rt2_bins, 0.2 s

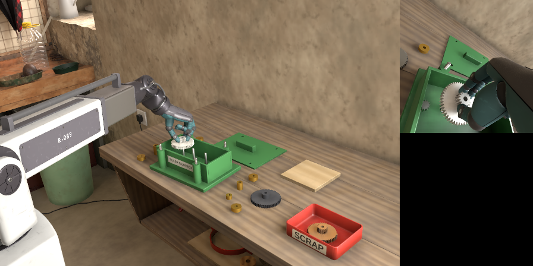R 749 106 106, 1 0 -100, 88 -48 1, 14, tips 13 34 120, 23 62 122, 6 63 122, -8 28 64, -17 31 57. Base. Camera -258 -791 743, 70 57 -42, 60 -79 -7

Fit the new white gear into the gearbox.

0 128 128 125 128 128 128 255 128 128 128 128 128 128 128 128 128 128 128 128 128 128 128 128 128 128
